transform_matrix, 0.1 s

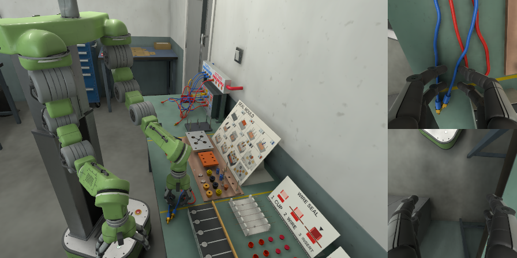R 406 -421 52, 0 0 -100, 82 57 0, 126, tips 18 -74 147, 18 74 147, -18 74 147, -18 -74 147. L 503 -155 16, 0 1 -100, 97 26 0, 20, tips 18 18 146, 18 -18 146, -18 -18 146, -18 18 146. Base. Camera 677 -762 756, -18 83 -52, 97 24 6
right matrix: -0.571 0.821 0.000 0.406 0.821 0.571 -0.001 -0.421 0.000 -0.001 -1.000 0.052; gripper: 0.126; thumb: 0.018 -0.074 0.147; index: 0.018 0.074 0.147; middle: -0.018 0.074 0.147; ring: -0.018 -0.074 0.147
left matrix: -0.261 0.965 -0.002 0.503 0.965 0.261 0.015 -0.155 0.015 0.002 -1.000 0.016; gripper: 0.020; thumb: 0.018 0.018 0.146; index: 0.018 -0.018 0.146; middle: -0.018 -0.018 0.146; ring: -0.018 0.018 0.146
base: 0.000 0.000 0.000

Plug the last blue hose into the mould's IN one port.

right matrix: -0.571 0.821 -0.001 0.406 0.821 0.571 -0.001 -0.421 -0.001 -0.001 -1.000 0.051
left matrix: -0.311 0.950 -0.001 0.507 0.950 0.311 0.008 -0.169 0.007 0.002 -1.000 0.016; index: 0.018 -0.017 0.146
